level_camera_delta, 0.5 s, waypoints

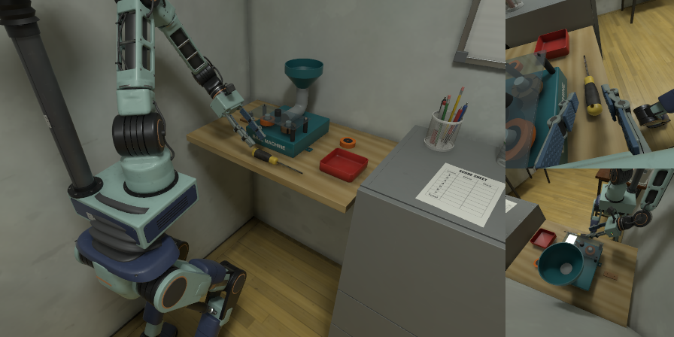R -7 547 984, 61 64 -47, -61 0 -79, 48. Base. Camera 1425, -1 57 82, 100 2 0

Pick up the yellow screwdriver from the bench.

R513528491500500500500 B500500500
